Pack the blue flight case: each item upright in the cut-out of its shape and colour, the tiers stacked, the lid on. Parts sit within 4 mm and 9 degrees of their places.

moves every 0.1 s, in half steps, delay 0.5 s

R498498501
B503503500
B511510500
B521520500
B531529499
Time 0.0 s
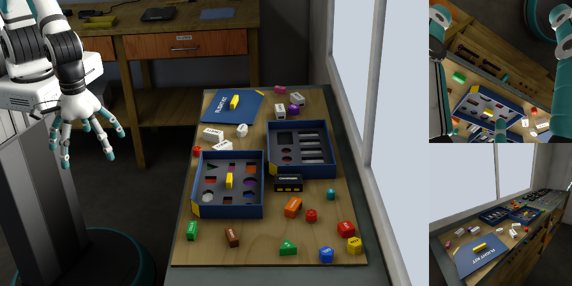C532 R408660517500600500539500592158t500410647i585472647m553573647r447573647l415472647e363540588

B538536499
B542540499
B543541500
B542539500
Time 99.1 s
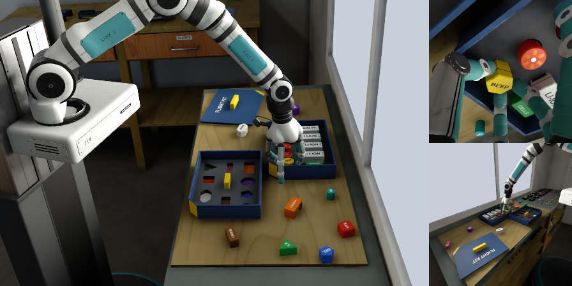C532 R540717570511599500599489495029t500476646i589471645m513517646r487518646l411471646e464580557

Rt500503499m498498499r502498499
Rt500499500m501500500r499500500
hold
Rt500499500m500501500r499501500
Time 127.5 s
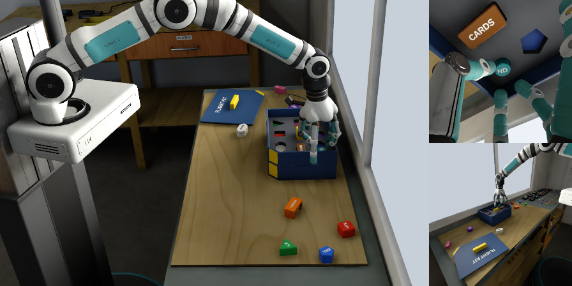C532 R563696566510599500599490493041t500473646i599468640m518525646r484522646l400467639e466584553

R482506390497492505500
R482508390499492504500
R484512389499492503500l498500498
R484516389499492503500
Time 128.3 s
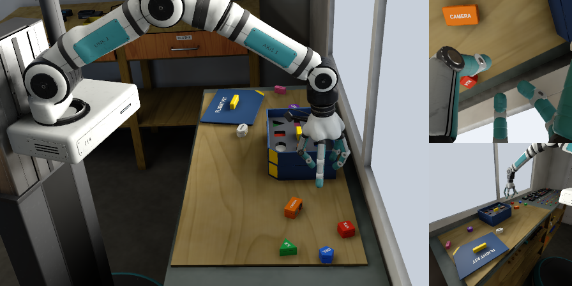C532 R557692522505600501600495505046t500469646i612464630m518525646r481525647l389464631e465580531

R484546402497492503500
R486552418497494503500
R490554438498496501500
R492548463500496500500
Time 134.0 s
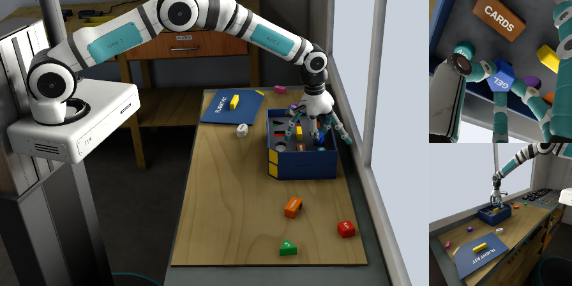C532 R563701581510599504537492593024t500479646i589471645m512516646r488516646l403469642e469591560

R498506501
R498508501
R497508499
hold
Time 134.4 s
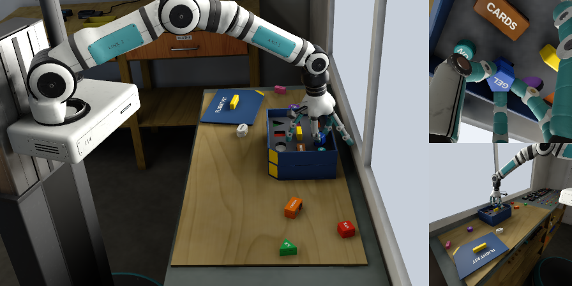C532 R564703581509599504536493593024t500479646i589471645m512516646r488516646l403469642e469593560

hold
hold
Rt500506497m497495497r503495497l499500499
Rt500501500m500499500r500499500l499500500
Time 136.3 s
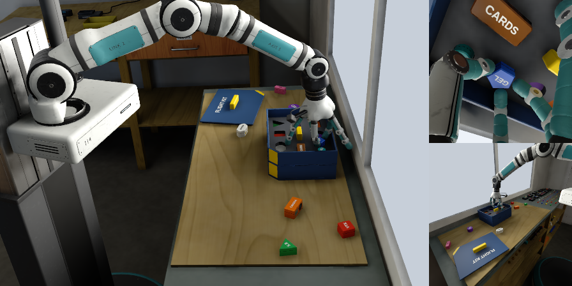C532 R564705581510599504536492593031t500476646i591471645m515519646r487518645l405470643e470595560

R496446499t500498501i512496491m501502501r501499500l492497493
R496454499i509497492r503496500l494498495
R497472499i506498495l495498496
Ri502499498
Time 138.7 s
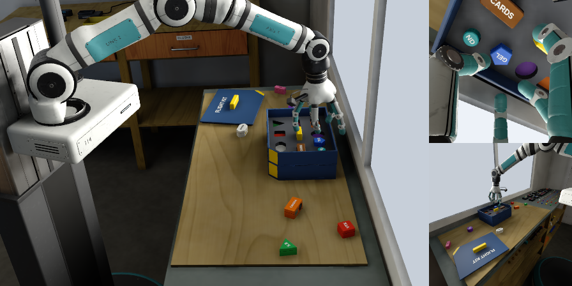C532 R564692582509599504536493593049t500467647i561480652m519526647r481526647l436480654e467587559

R493494429500560500500i493503497l505501499
R492498420501568502500i494502497l505502499
R493500416503574501500i495501497l505502498
R493500414503574501500i496501498l505502498
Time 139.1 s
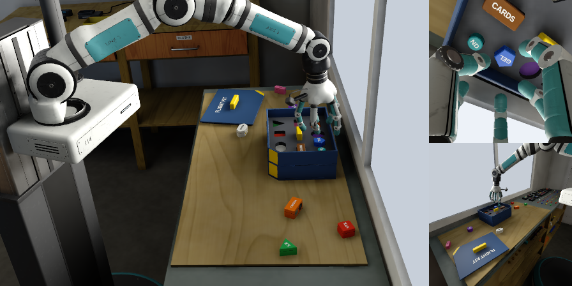C532 R564691577509600504549492587049t500467647i542486652m519526647r481526647l450484655e467586557

R493504414501574502500l504501498
R493506414500574500500l505502498
R493508414502576499500l505502498
R493510414502576499500l505502498
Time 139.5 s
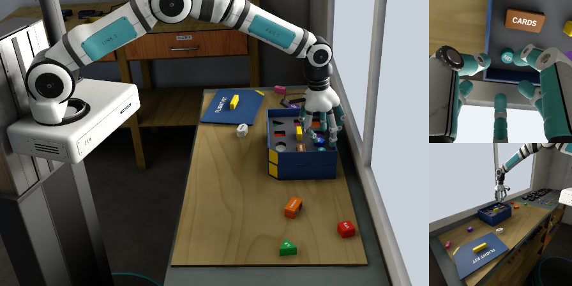C532 R563691560509600500585492553049t500467647i534489648m519526647r481526647l456486653e466582551

R493514414502574499500l505501497
R493516414502574499500l504501497
R493518414501574497500l504501497
R493522414501574497500
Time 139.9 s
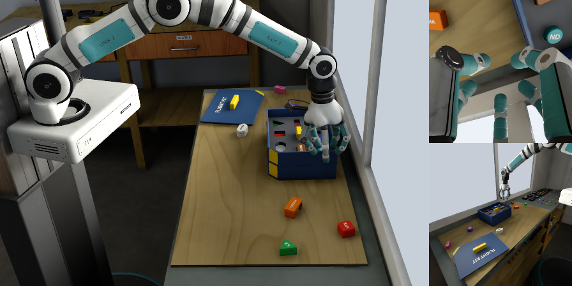C532 R562693542508600496600492499049t500467647i532490647m519526647r481526647l462488651e467582543

R493530416501574497500
R493538416499574498500
R493546420499568498500
R492552433499558498500
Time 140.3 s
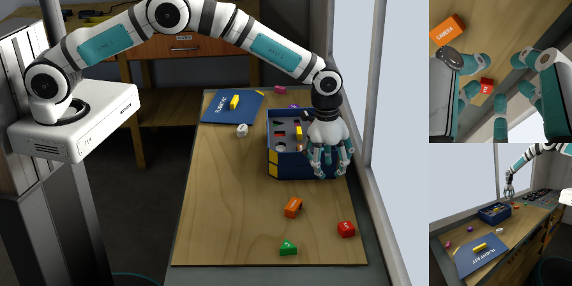C532 R561697523506600494584492446049t500467647i532490647m519526647r481526647l467489648e468585535

R495550453499542498500
R496542474499524498500
R496528489499510498500
hold
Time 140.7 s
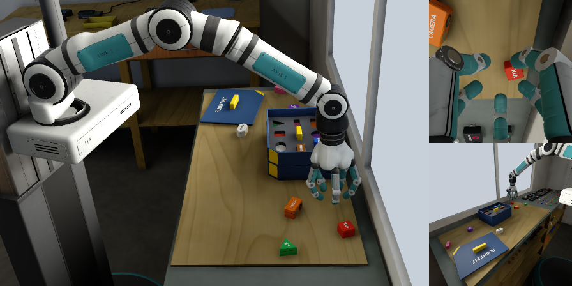C532 R560705505503600492544492410049t500467647i532490647m519526647r481526647l469490647e470593527

R497500499500500500500
hold
hold
R508486499
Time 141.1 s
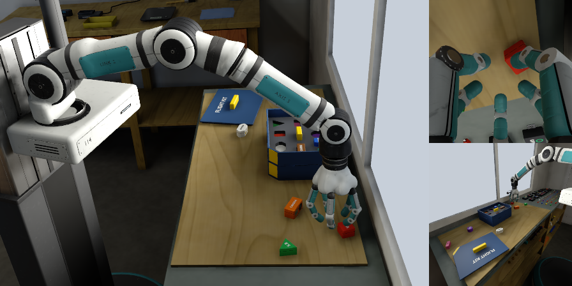C532 R559715498502600492523491403049t500467647i532490647m519526647r481526647l469490647e471601523

R518482498499498498500
R531502498
R539528498500498500500
R527540497
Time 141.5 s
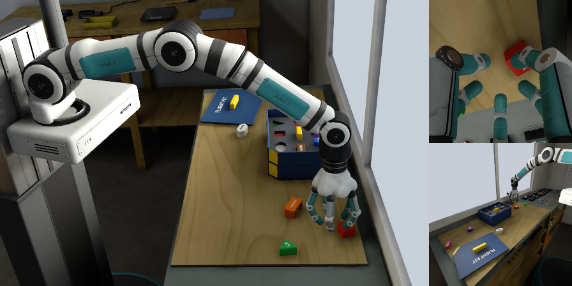C532 R559715498501600492523491403049t500467647i531490647m519526647r481526647l469490647e472602523

R508534499
R497516499
R496504499
hold
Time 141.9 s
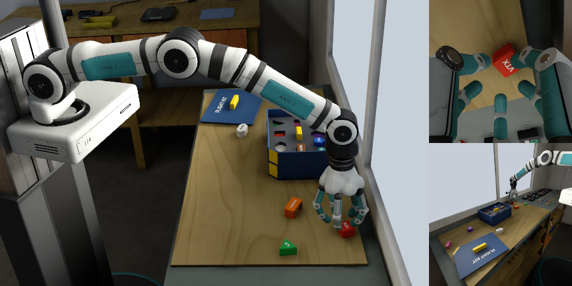C532 R566716498502600491524491403049t500467647i531490647m519526647r481526647l469490647e474612523

hold
Rt500508500m495493500r505493500
hold
Rm495493500r505493500
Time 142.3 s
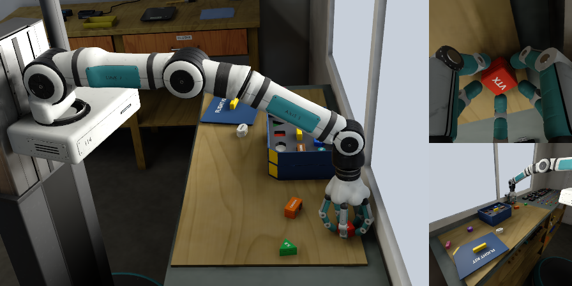C532 R568721498502600491524491403049t500467647i531490647m519526647r481526647l469490647e474619523

Rm497496499
Rt500505499m495494498r504494499
Rt500507498m494492496r505492497
Rt500509497m493490495r505491496
Rt500511496m493489494r505491495
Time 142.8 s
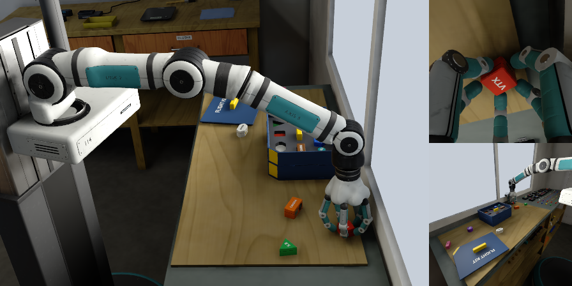C532 R568721498502600491524491403036t500473647i531490647m515521648r485521647l469490647e474619523

Rt500512495m494488494r505490495
Rt500514494m495488494r504491495
hold
hold
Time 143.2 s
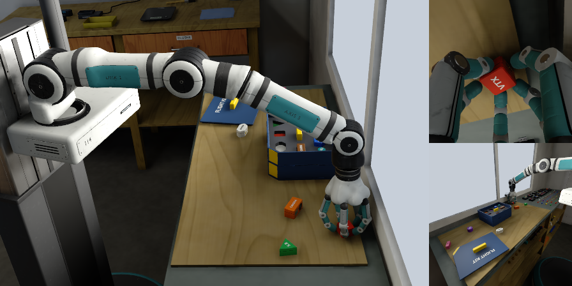C532 R568721498502600491524491403033t500473648i531490647m513519647r487519647l469490647e474619523

R492484501
R481472500
R460468501
R442474502
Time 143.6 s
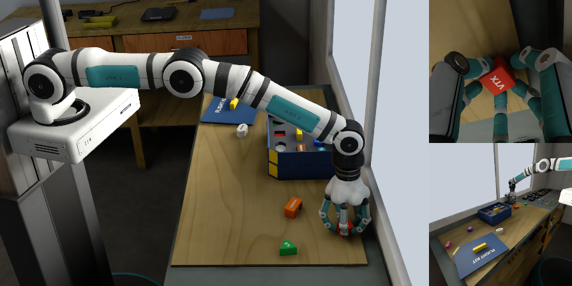C532 R568721498502600491524491403031t500473648i531490647m512518647r487518647l469490647e474619523

R444482502
R456490502
R477496501
R492498501
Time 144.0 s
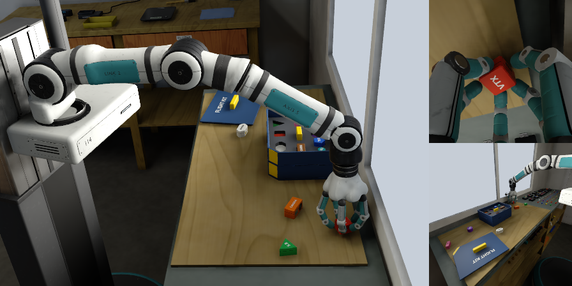C532 R564717498502600491524491403031t500473648i531490647m512518647r487518646l469490647e473608523

R497498499
hold
R497494499t500505498i527491504m500498499r500499499l473491505
R497482503t500510495i578474485m497494497r503495497l421474485
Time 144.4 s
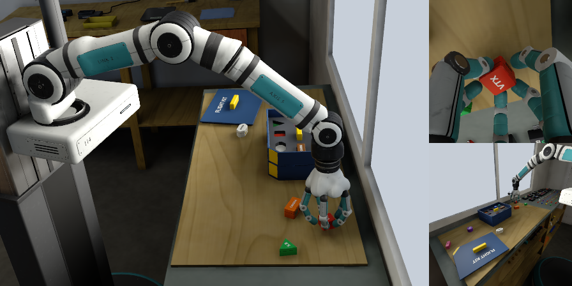C532 R555715498502600491524491403031t500473648i531490647m512518647r487518646l469490647e470596523

R496466508t500515493i569478488m494490495r506491495l431478488
R493450523502502499500t500518491i541487488m492487493r508488493l459487488
R489440542502504499500t500517492i504499497l496499497
R485438564501506502500i496501502r507488494
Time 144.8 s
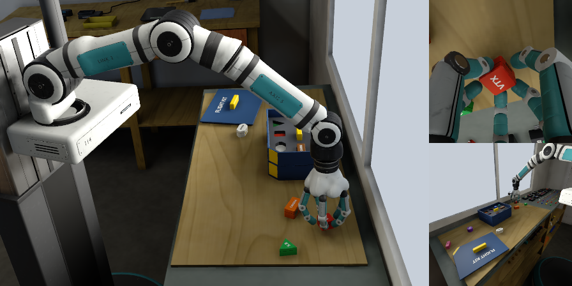C532 R555715498502600491524491403032t500473648i535489648m512518647r487518647l465489648e470596523

R482444580501506502500i494502503r506488494l505501503
R481454589503508501500i494502503l506502503
R480462593503508501500
R480472597503508501500
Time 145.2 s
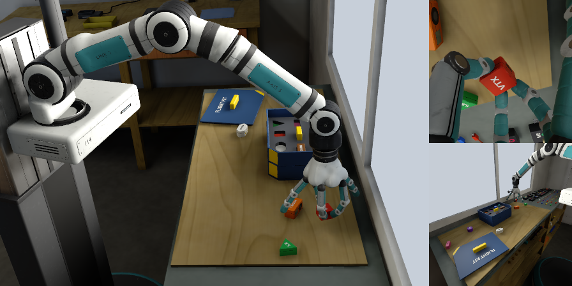C532 R554705504502600492523492403031t500474647i598468640m512519647r488519646l401468640e467588526

R480478597503508501500
R480484597503510503500
R478488600503510503500
R478492600503508501500
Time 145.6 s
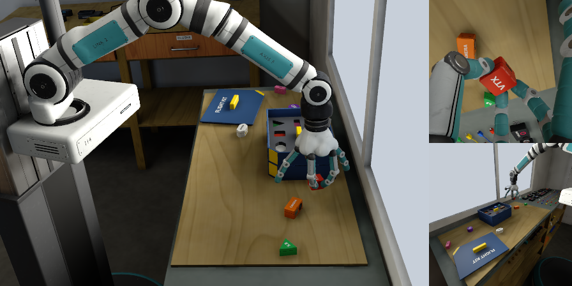C532 R550695523501600493518493402031t500474647i591470644m511519647r488519646l408470644e464578535

R478494600503508501500i499500501m494487493r505487494l501500501
R478498598503508501500
R480498599503510501500
R480500599503510501500
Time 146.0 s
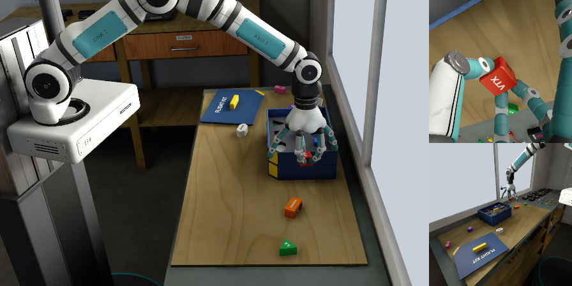C532 R546692544499600494511494401031t500474647i590471644m511519647r488519646l410471644e461573545

R480504599503508501500
R480510597503508501500
R479514595503508501500m495487493r505487494
R480520587502508499500
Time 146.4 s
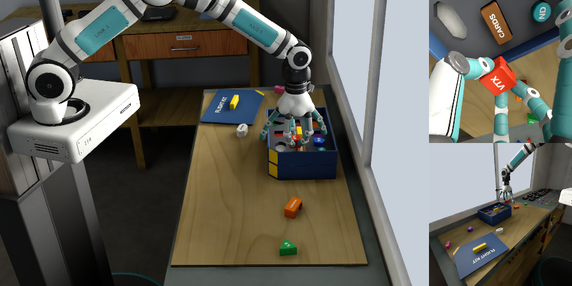C532 R542692566498600495504495400031t500474647i590471645m511519646r488518646l410471645e459572555

R484524573502506499500
R487528549502504499500
R494524527
R496514512
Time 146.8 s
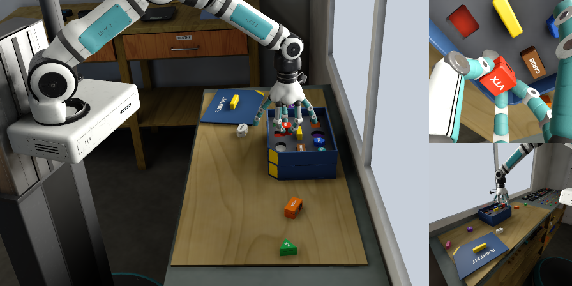C532 R538694588496600496498496400030t500474647i589471645m511519646r488518646l410471645e459575565

R496502501502500499500m496486494r504487494
hold
hold
R502506499503500501500
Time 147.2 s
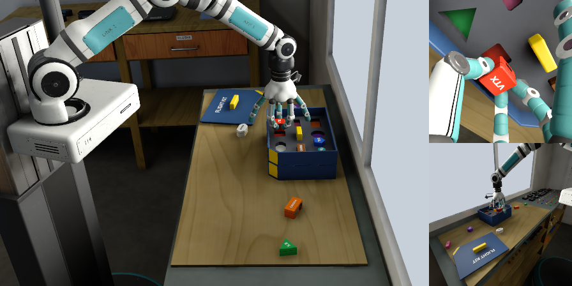C532 R536700600497600497494497400030t500474647i589471645m511518646r488518646l410471645e460579571

R504514499504498501500
R501514497
R498508501
R498506501
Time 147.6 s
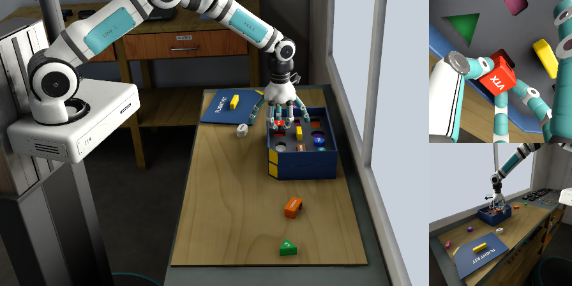C532 R536701600497600498494498400030t500474647i589471645m512518646r488518646l410471645e460580571

R497506499
R497508499
R496508499
hold
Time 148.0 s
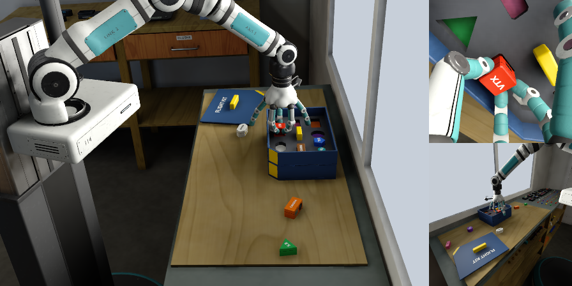C532 R537704600496600500495499400030t500474647i589471645m512518646r488518646l410471645e461582571

hold
hold
R497498499t500509497m498493497r502493497
Rt500499500m500499500r500499500
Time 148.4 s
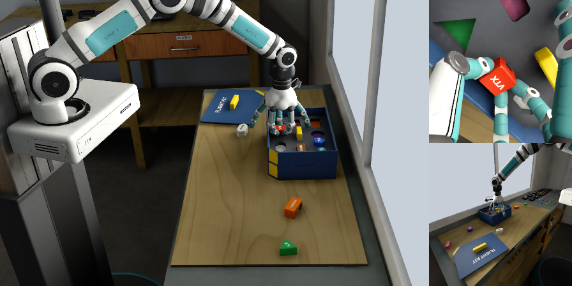C532 R537706601496600500495499400030t500474647i589471645m512518646r488518646l410471645e462583571

Rm500501500r500501500
Rt500500499m501501500r499501500
Rt500501499m501501500r499501500
Rt500500499m501501500r499501500
Rt500496500i502500499m504504500r496504500l498500499
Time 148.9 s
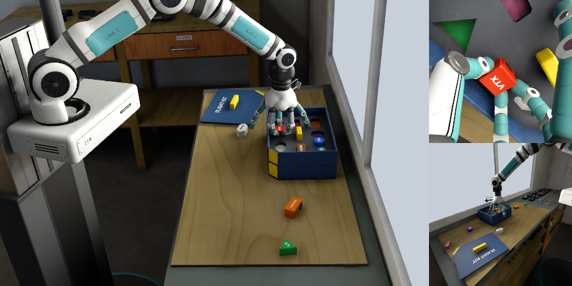C532 R536707601496600500495499400031t500472648i589471645m512518647r488518646l410471645e462583571

Rt500495499i512496493m505506500r495506500l488496493
Rt500497499i513496492m505504500r496504500l484495490
Rt500501499i513496492l483494488
Ri512496491l488496491
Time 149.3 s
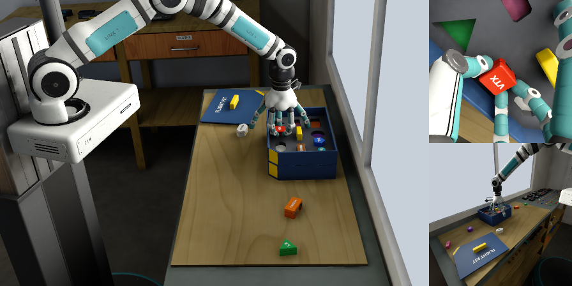C532 R536707601496600500495499400035t500471648i589471645m512520647r487520647l410471645e462583571

Ri510497492l491497493
Ri508497493
hold
Rl499500499
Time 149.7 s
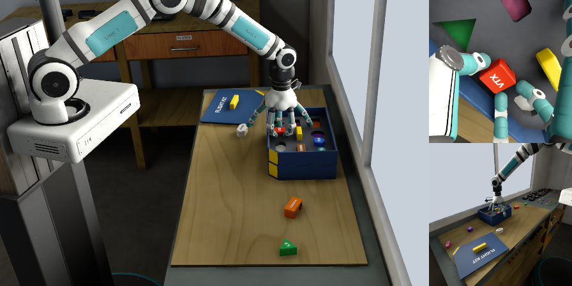C532 R536707601496600500495499400046t500467647i601467638m517525647r483524647l397466637e462583571

R497488499t500497500m502503500r497503500
R497470499t500493500m504506500r495506500
R494448502t500490500m506508500r494509500l498499498
R490428508499502498500r495507500
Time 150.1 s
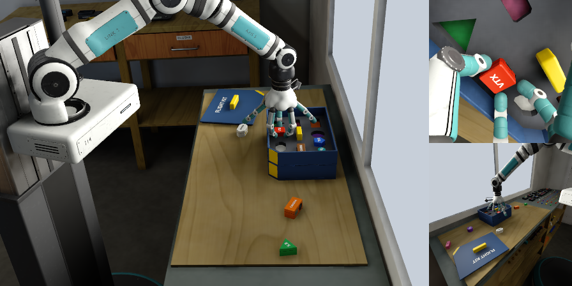C532 R536707601496600500495499400045t500469646i611464630m518525647r483524647l388464630e462583571

R475432527499508498500
R453454554500514500500l499500499
R434478575500518500500
R428490581501520497500
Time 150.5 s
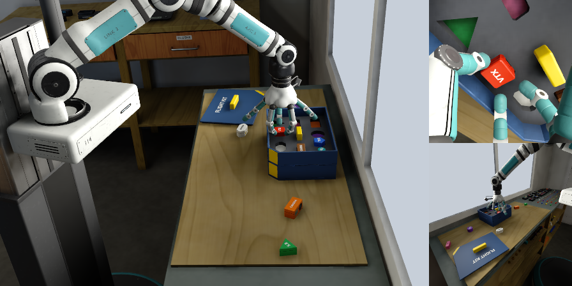C532 R536701601497600500495500400057t500463646i612463630m521529647r479529647l389464631e460580570

R428496581501522497500
R428498581499522498500
R433508577499520498500
R440528568502516499500
